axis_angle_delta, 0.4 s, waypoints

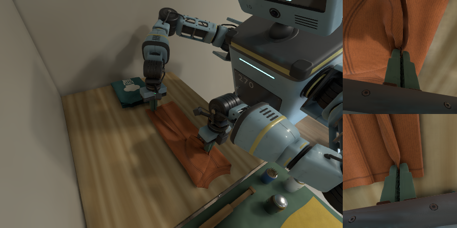R 525 -187 25, -1 0 -100, 100 9 -1, 3. L 421 119 38, -1 0 -100, -100 -9 1, 2. Base. Camera 745 356 536, -38 -63 -68, -89 45 8

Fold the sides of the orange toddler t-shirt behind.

right position: 0.0 -0.1 -0.3; gripper: 0.3
left position: -0.2 0.0 -1.0; rotation: -0.09 -0.97 -0.25 0.1; gripper: 0.3
